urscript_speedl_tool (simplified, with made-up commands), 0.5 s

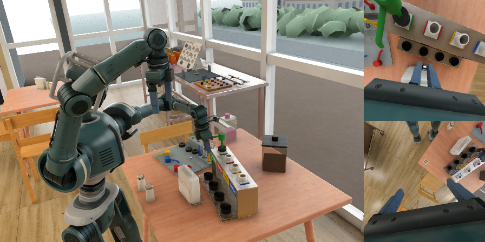R -91 337 976, 0 100 0, 30 0 95, 110. L 68 739 1387, 16 99 5, 29 0 -96, 15. Base. Camera 1804, -3 38 92, 100 8 0

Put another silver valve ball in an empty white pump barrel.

right: speedl(in_tool([0.000, 0.000, 0.000, 0.00, 0.00, 0.00]), a=5)
right: rq_move(0)
left: speedl(in_tool([0.115, 0.179, 0.050, -0.04, -0.01, 0.14]), a=5)
left: rq_move(224)
set_base([0.000, 0.000, 0.000])
